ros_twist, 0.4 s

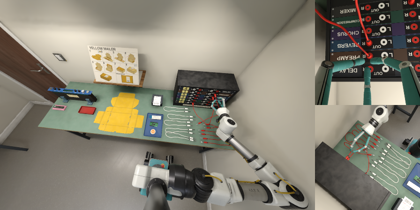R 637 -426 1105, 93 -7 -37, 26 83 50, 15, tips 0 -14 200, 12 7 199, -12 6 199. Base. Camera 73 0 1862, 50 9 -86, 16 -99 -1

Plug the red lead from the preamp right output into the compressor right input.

twist: {linear: {x: -0.082, y: 0.122, z: -0.137}, angular: {x: -0.88, y: 0.72, z: 0.62}}
gripper: {position: 0.015}
thumb: {thumb_x: 0.000, thumb_y: 0.000, thumb_z: 0.000}
index: {index_x: 0.000, index_y: 0.000, index_z: 0.000}
middle: {middle_x: 0.000, middle_y: 0.000, middle_z: 0.000}
cmd_vel: {linear: {x: -0.001, y: 0.000}, angular: {z: -0.002}}
